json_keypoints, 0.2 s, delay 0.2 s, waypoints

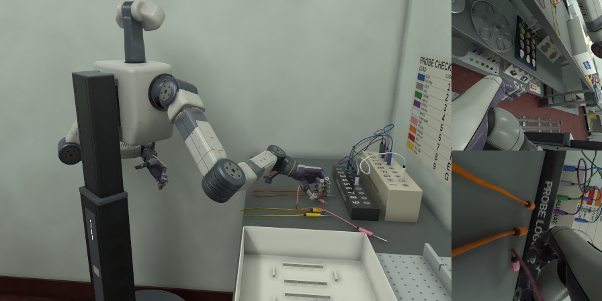R 418 -573 23, -7 -82 -57, 100 -8 0, 11, tips 17 28 106, 18 65 108, 6 44 74, -10 40 66, -21 39 60. L 98 27 15, -83 -56 -4, -51 73 46, 96, tips 15 12 123, 21 -106 124, 4 -106 125, -13 -107 122, -28 -104 102. Base. Camera -656 -1246 591, 64 70 -31, 74 -67 1
{"right": {"points": [426.0, -474.5, 91.5, 402.5, -571.3, 22.9, 433.5, -573.8, 22.8], "thumb": [17.0, 28.3, 106.2], "index": [17.8, 65.2, 108.0], "middle": [6.1, 43.6, 74.2], "ring": [-9.8, 40.2, 66.3], "little": [-21.2, 38.9, 60.0]}, "left": {"points": [198.1, 93.4, 18.7, 69.0, 69.1, 41.0, 127.9, -15.6, -12.0], "thumb": [15.0, 12.0, 123.1], "index": [21.1, -105.6, 124.2], "middle": [4.0, -106.2, 125.3], "ring": [-12.6, -106.9, 121.5], "little": [-28.2, -104.4, 102.2]}, "base": [0.0, 0.0, 0.000]}

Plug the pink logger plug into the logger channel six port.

{"right": {"points": [423.6, -474.3, 77.5, 402.4, -571.7, 8.9, 433.6, -573.4, 8.8], "thumb": [17.0, 28.7, 105.4], "index": [17.6, 64.8, 107.9], "middle": [6.5, 43.8, 73.6], "ring": [-9.9, 40.2, 65.9], "little": [-21.0, 39.4, 59.7]}, "left": {"points": [198.0, 93.5, 19.2, 68.9, 69.1, 41.2, 127.9, -15.4, -12.1]}, "base": [-0.1, -0.2, 0.000]}
